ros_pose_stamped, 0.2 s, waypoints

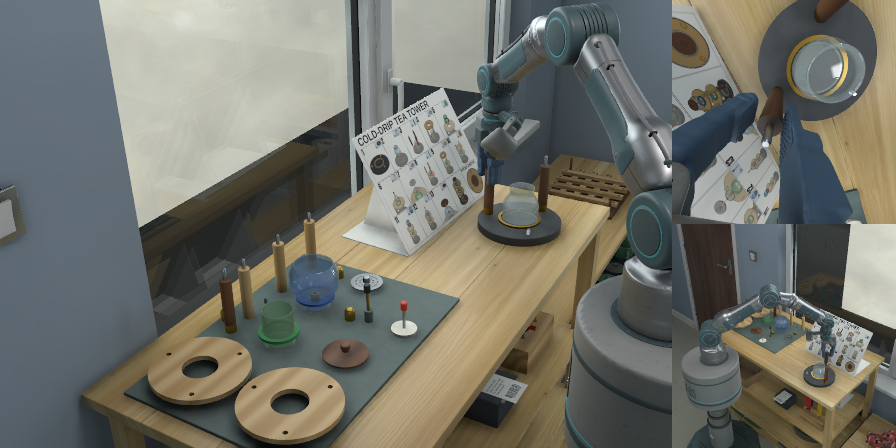R 548 -440 125, 1 -1 -100, -79 61 -1, 31. Base. Camera -190 1222 946, 52 -72 -46, -82 -57 -4
pose: {position: {x: 0.5483, y: -0.4401, z: 0.1247}, orientation: {x: -0.440, y: 0.898, z: -0.005, w: 0.001}}
gripper: {position: 0.0308}
base: {forward: 0.0000, left: 0.0000, turn_left: 0.000}

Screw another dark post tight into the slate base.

pose: {position: {x: 0.5463, y: -0.4513, z: 0.1247}, orientation: {x: -0.769, y: 0.640, z: -0.002, w: 0.000}}
gripper: {position: 0.0000}
base: {forward: 0.0009, left: 0.0008, turn_left: 0.000}
